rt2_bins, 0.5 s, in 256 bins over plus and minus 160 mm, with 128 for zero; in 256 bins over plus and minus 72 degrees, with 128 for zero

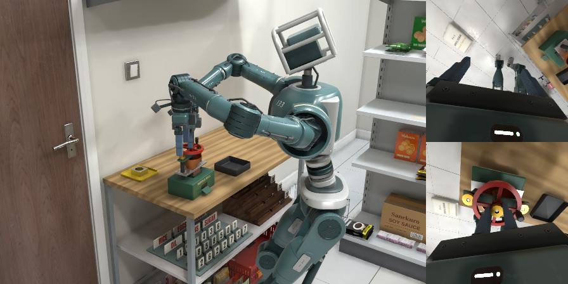R 478 -141 213, 0 -1 -100, 0 -100 1, 25. L 442 238 354, 0 0 -100, 0 -100 0, 110. Base. Camera 181 1635 904, 11 -93 -35, -99 -11 0

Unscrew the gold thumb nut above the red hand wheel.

0 128 129 128 130 128 234 255 128 128 128 128 128 128 0 128 128 128
